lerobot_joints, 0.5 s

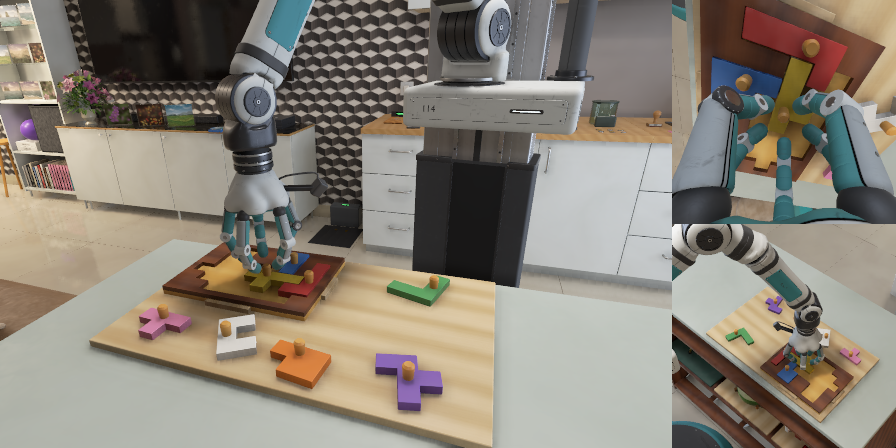R joints 23 44 104 1 32 2, 541 -199 67, 0 1 -100, 90 -44 0, 44, tips 0 -30 146, 27 -8 146, 17 24 146, -17 24 146, -26 -9 146. Torso joints 744. Camera 1006 219 376, -79 -47 -38, -50 87 -3
{"j1.pos": 22.8, "j2.pos": 43.5, "j3.pos": 104.2, "j4.pos": 1.1, "j5.pos": 32.4, "j6.pos": 2.3, "grip.pos": 28, "thumb_x.pos": 0.0, "thumb_y.pos": -30.2, "thumb_z.pos": 145.8, "index_x.pos": 27.0, "index_y.pos": -8.4, "index_z.pos": 146.2, "middle_x.pos": 17.5, "middle_y.pos": 24.3, "middle_z.pos": 146.0, "ring_x.pos": -17.1, "ring_y.pos": 23.6, "ring_z.pos": 146.1, "little_x.pos": -26.3, "little_y.pos": -8.6, "little_z.pos": 146.2, "t1.pos": 744.0}

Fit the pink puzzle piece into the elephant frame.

{"j1.pos": 22.7, "j2.pos": 54.3, "j3.pos": 80.8, "j4.pos": 0.2, "j5.pos": 44.7, "j6.pos": 38.3, "grip.pos": 18, "thumb_x.pos": 0.0, "thumb_y.pos": -21.2, "thumb_z.pos": 146.8, "index_x.pos": 21.1, "index_y.pos": -6.7, "index_z.pos": 145.8, "middle_x.pos": 12.6, "middle_y.pos": 18.1, "middle_z.pos": 146.1, "ring_x.pos": -13.1, "ring_y.pos": 17.9, "ring_z.pos": 146.0, "little_x.pos": -19.2, "little_y.pos": -6.7, "little_z.pos": 146.2, "t1.pos": 744.0}
